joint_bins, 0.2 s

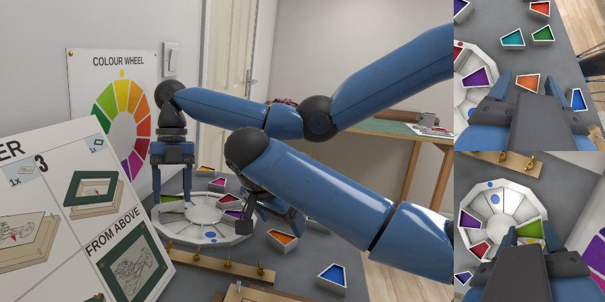R joints 11 45 54 17 -107 -112, 654 -260 859, -8 29 -95, 97 26 0, 55. L joints -36 30 75 39 -105 -86, 417 -194 856, -41 -46 -79, -74 67 0, 70. Torso joints 624. Base. Camera 545 393 1182, -1 -95 -30, -100 -2 7

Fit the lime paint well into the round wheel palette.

128 128 127 128 129 128 120 128 128 128 128 128 128 190 128 128 128 128
